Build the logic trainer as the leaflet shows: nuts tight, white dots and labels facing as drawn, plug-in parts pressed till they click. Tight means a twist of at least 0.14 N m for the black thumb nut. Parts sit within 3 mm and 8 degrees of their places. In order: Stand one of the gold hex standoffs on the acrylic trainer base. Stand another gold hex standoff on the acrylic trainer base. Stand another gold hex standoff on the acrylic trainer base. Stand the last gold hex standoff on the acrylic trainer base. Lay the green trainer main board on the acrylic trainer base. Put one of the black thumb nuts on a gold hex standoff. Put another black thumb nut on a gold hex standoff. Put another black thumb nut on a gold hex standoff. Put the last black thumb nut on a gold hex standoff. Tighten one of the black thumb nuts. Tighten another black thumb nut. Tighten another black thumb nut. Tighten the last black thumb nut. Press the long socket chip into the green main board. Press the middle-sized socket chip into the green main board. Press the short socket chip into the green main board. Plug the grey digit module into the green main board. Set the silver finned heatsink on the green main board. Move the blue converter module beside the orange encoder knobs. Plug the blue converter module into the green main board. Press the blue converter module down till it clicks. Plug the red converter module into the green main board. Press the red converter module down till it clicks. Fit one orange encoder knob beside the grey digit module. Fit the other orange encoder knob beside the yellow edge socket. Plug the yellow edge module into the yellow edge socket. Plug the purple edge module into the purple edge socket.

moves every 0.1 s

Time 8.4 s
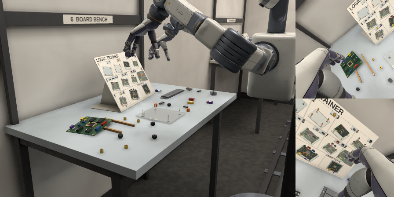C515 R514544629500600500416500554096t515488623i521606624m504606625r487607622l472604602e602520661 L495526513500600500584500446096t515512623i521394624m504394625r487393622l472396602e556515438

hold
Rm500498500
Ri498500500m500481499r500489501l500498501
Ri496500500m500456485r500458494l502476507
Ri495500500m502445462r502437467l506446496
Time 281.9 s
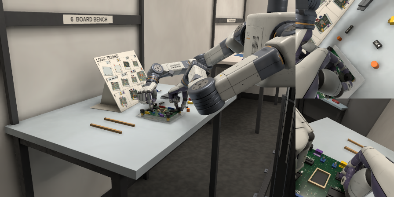C515 R502596564508593463449472419000t521544580i518544623m506543575r490540566l478539560e577554644 L536595565500600500568500427007t513469625i518440625m507455569r490458562l479460556e545554464

Ri497501500 Lt497485497i503512496
Lt498484497i503513496
Li502513496
Lt502485497i501513496
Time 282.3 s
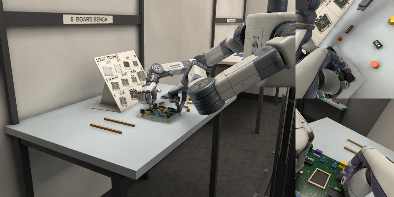C515 R502596564508593463449472419000t521544580i518543623m506543575r490540566l478539560e577554644 L536595565500600500568500427002t506465624i525442625m507455569r490458562l479460556e545554464

Lt497497500i503503500
Ri497501500 Lt496500500i504501500
Lt495502500i504498500
Ri498501500 Lt498503500i502497500
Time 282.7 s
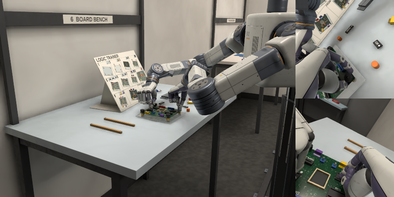C515 R502596564508593463449472419000t521544580i518543622m506543575r490540566l478539560e577554644 L536595565500600500568500427002t501466625i530443625m507455569r490458562l479460556e545554464

Lt503506500i496494500
Ri498500500 Lt510507500i490493500
Lt514506500i487494500
Ri498499500 Lt511502499i490499499
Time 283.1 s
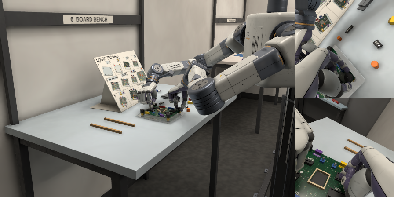C515 R502596564508593463448472419000t521544580i518543622m506543575r490540566l478539560e577554644 L536595565500600500568500427013t513472625i519435625m507455569r490458562l479460556e545554464

Lt506496499i495505499
Lt502489498i499511498
Ri498501500 Lt501486497i501514497
Lt498488497i502512497
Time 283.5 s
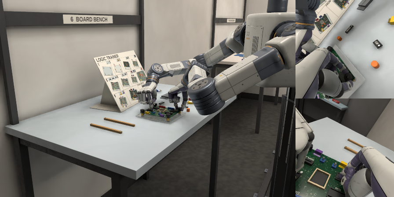C515 R502596564508593464449472419000t521544580i518543623m506543575r490540566l478539560e577554644 L536595565500600500568500427007t516470624i516440625m507455569r490458562l479460556e545554464

Ri497504500 Lt498488497
Ri497504501 Lt498487497i504511496
Ri496505501 Lt498486497i504512496
Ri496506501 Lt498486497i504512496
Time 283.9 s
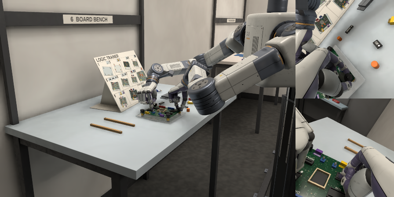C515 R502596564508593464449473419000t521543580i518543623m506543575r490540566l478539560e577554644 L536595565500600500568500427006t511469624i520441625m507455569r490458562l479460556e545554464

Ri496506501 Lt499485497i503513496
Ri495507501 Lt500485497
Ri495507502 Lt501485498i500513496
Ri495508502 Lt503486498i499513496
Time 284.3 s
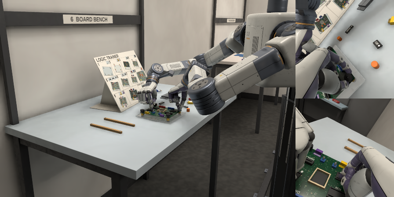C515 R502596564508593464449473419000t521544580i518544623m506543575r490540566l478539560e577554644 L536595565500600500568500427000t505464624i525443625m507455569r490458562l479460556e545554464

Lt497499500i503501500
Ri496506501 Lt496502500i505499500
Lt497504500i504497500
Ri495509502 Lt501506500i499495500
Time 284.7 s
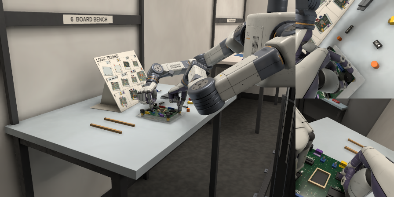C515 R502596564508593464449473419000t521544580i518544623m506543575r490540566l478539560e577554645 L536595565500600500568500427002t501466624i531442625m507455569r490458562l479460556e545554464

Ri494510502 Lt507508500i492493500
Lt513507500i487493500
Ri494511502 Lt513505500i488496500
Lt508498499i493502499
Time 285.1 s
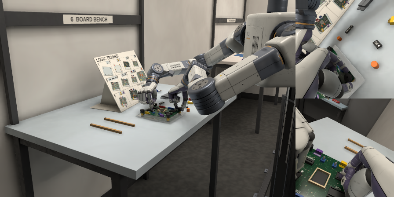C515 R502596564508593464449473419000t521544580i518544623m506543575r490540566l478539560e577554645 L536595565500600500568500427013t515473624i517435625m507455569r490458562l479460556e545554464

Ri495509502 Lt503491498i498509498
Lt501486498i501514497
Lt499487498i502513497
Ri494510502 Lt498488497
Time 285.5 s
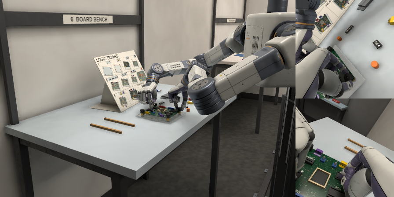C515 R502596564508593464449473419000t521544580i518544623m506543575r490540566l478539560e577554645 L536595565500600500568500427007t515470625i516440625m507455569r490458562l479460556e545554464

Lt498487497i503511497
Ri494511503 Lt498487496i504512496
Lt498486497i504512496
Ri494512503 Lt498485497i503513496
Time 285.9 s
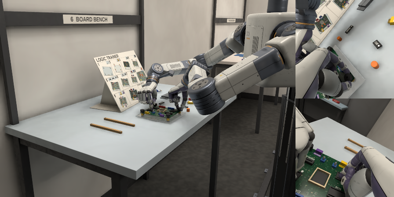C515 R502596564508593464449472419000t521544580i518545624m506543575r490540566l478539560e577554645 L536595565500600500568500427006t511469625i521441625m507455569r490458562l479460556e545554464

Ri493513503 Lt499485497i502513496
Lt500484497i501513496
Li500513496
Lt497497500i503502500
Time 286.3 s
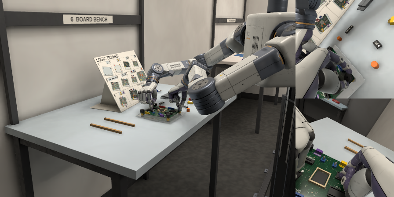C515 R502596565508593464449472419000t521544580i518546624m506543575r490540566l478539560e578554645 L536595565500600500568500427000t505464624i526444625m507455569r490458562l479460556e545554464

Ri493513503 Lt496500500i504500500
Lt496502500i504498500
Lt499504500i501496500
Lt505507500i495493500
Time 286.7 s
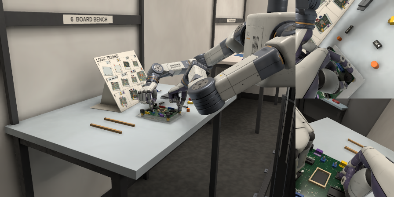C515 R502596565508593463449472419000t521544580i517546624m506543575r490540566l478539560e578554645 L536595566500600500568500427004t501467624i529441625m507455569r490458562l479460556e545554464

Ri493514503 Lt511508500i489493500
Lt514506500i487495500
Lt510501499i491500499
R500515499i493515503 Lt505494499i496506499
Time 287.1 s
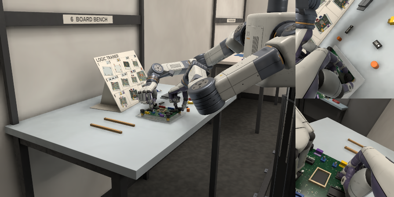C515 R502596565508593464449472419000t521544580i517546624m506543575r490540566l478539560e578554645 L536595566500600500568500427012t516472624i516436625m507455569r490458562l479460556e545554464

Lt502488498i501512497
Ri492516503 Lt501486498i502513497
Lt498487497i502511497
Ri492517503 Li502511497
Lt498487496i503511496
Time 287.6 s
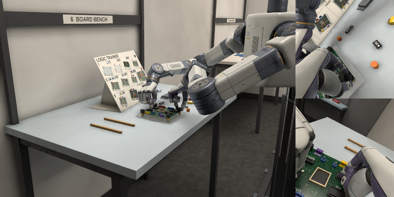C515 R502596565508593464449473419000t521544580i517546624m506543575r490540566l478539560e578554645 L536595565500600500568500427007t515470625i516440625m507455569r490458562l479460556e545554464

Ri492517503 L497502500t498486497i504512496
Ri492517503 Lt497485497i504512496
Ri492518503 Li503513496
Lt499484497
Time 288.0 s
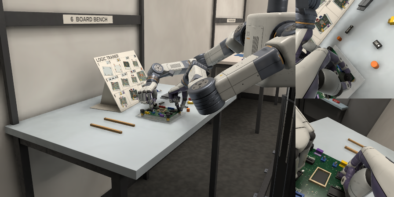C515 R502596565508593464449473419000t521544580i517547624m506543575r490540566l478539560e578554645 L536595565500600500568500427005t510468625i523442625m507455569r490458562l479460556e545554464

Lt500484497i500513496
Li499513496
Ri492518503 Lt495497499i504501500
Ri492519503 Lt494500499i505498500
